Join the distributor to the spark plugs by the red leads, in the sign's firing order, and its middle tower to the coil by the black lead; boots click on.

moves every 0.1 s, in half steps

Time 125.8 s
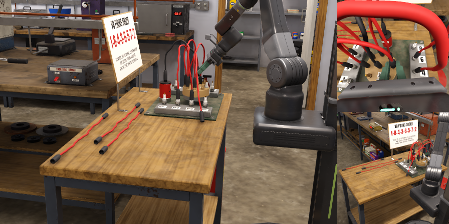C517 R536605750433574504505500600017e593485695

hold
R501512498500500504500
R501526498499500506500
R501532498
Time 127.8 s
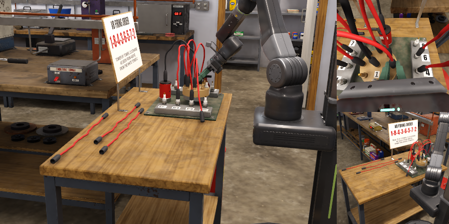C517 R535613750431572504505500600025e591489703

hold
hold
hold
hold
R518478493496504500500
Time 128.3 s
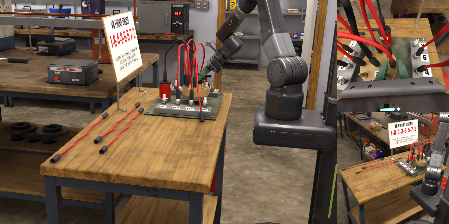C517 R536613750431572504505500600029e591489702

R539454484490510498500
R550440461476524494500
R546440439463538490500
R540450428455548487500
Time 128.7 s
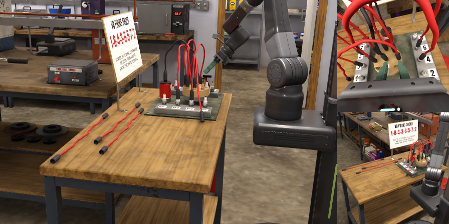C517 R544603744433574503519513597029e599481687

R533462423453554484500
R526474420453554482500
R521484416457552479500
R514496412460546476500
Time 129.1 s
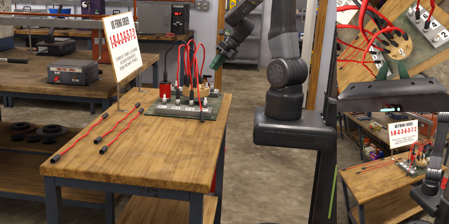C517 R551595725446584500561539568029e607475668

R506508411463540471500
R497522407469534460500
R488532403477526453500
R480538404487520451500
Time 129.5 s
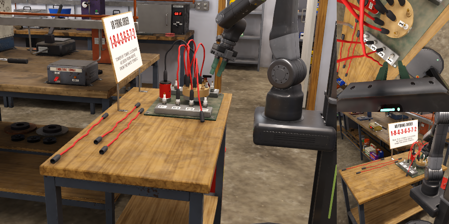C517 R551599705471595491586530541029e607475661

R475542411499516452500
R470542417513518460500
R466540422522522468500
R464540423527524483500
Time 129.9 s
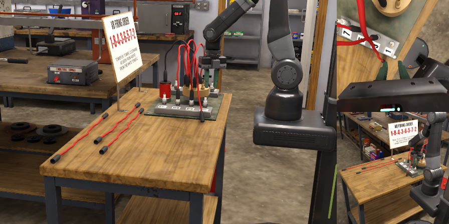C517 R545608687501600501596498529029e593476659

R461542424528524497500
R467546431524522506500
R473550442518518510500
R484554467509512508500
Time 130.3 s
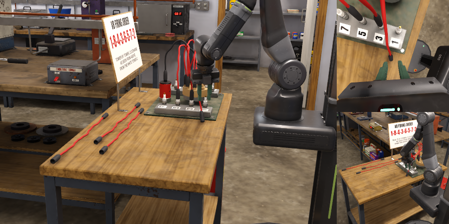C517 R537618672502598520599495513029e579481650

R494552489
R500532500
hold
R504500502
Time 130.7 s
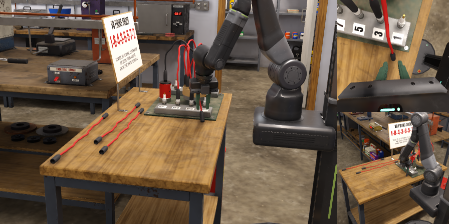C517 R536626670501598521599496511029e570484648

hold
R501504503
R501524507
R502544512502500501500
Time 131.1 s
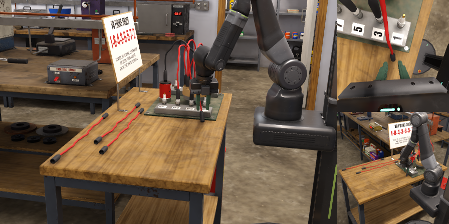C517 R537628671501598521599497511029e568485648

R501552513
R503548512
R504528506500498500500
R504508502
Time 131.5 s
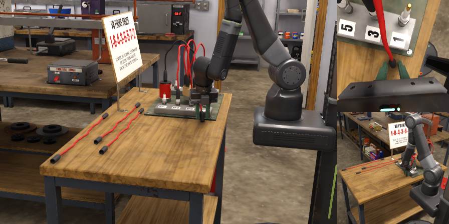C517 R537638673501598522599496511029e556492649

hold
hold
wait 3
R501500503
hold
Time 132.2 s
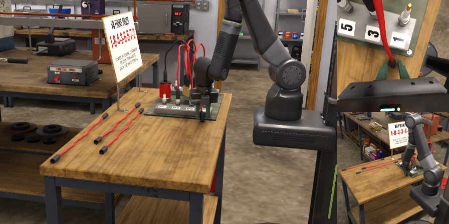C517 R537638673501598522599497512029e556492650

hold
hold
R502498501500500500472
hold
hold
